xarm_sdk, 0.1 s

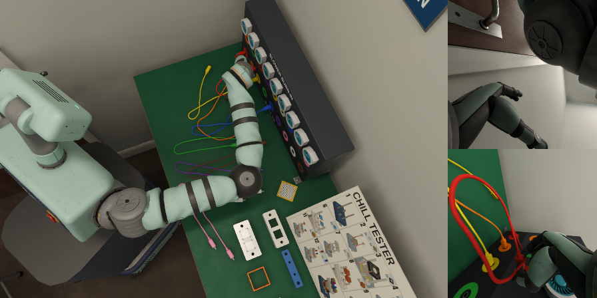R 710 -179 931, 54 -31 -78, 50 87 0, 3, tips 13 27 91, 15 48 93, 5 38 52. L 238 229 1001, 48 -50 72, -5 -83 -55, 81, tips 13 10 103, 18 -89 104, 3 -90 105. Base. Camera 187 -480 1875, 24 20 -95, 63 -78 0
right.set_servo_cartesian([709.9, -179.2, 931.5, 179.8, 38.5, 150.1])
right.set_gripper_position(31)
right.move_thumb(13.1, 27.3, 91.2)
right.move_index(15.2, 47.9, 93.0)
right.move_middle(5.5, 37.8, 52.4)
left.set_servo_cartesian([237.8, 228.8, 1001.4, -37.4, -24.9, -165.4])
left.set_gripper_position(850)
left.move_thumb(12.8, 10.3, 103.3)
left.move_index(17.8, -89.1, 104.2)
left.move_middle(3.4, -89.6, 105.2)
base.move(0.0, 0.0, 0.0)

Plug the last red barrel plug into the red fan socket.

right.set_servo_cartesian([715.5, -181.7, 931.5, 179.8, 36.9, 149.1])
right.set_gripper_position(0)
right.move_thumb(17.4, 51.0, 75.0)
right.move_index(21.5, 24.8, 73.6)
right.move_middle(5.5, 37.8, 52.3)
left.set_servo_cartesian([237.7, 228.8, 1001.3, -37.4, -24.9, -165.4])
left.move_thumb(12.7, 10.3, 103.3)
left.move_index(17.8, -89.0, 104.3)
left.move_middle(3.4, -89.5, 105.3)
base.move(0.1, -0.1, 0.0)
